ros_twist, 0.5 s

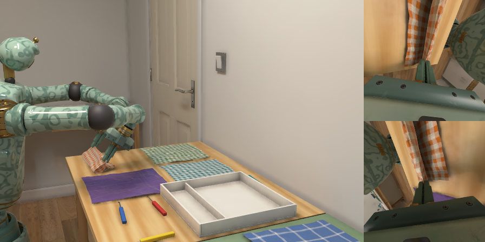R 475 -128 50, -58 -1 -82, 82 1 -58, 2. L 466 87 51, -58 0 -81, -81 -1 58, 2. Base. Camera 199 -1601 521, 37 90 -21, 92 -38 -1

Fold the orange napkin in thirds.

right_twist: {linear: {x: 0.034, y: 0.002, z: -0.038}, angular: {x: -0.01, y: 0.31, z: 0.00}}
right_gripper: {position: 0.004}
left_twist: {linear: {x: 0.029, y: -0.001, z: -0.037}, angular: {x: 0.01, y: 0.32, z: 0.00}}
left_gripper: {position: 0.004}
cmd_vel: {linear: {x: 0.000, y: 0.000}, angular: {z: 0.000}}
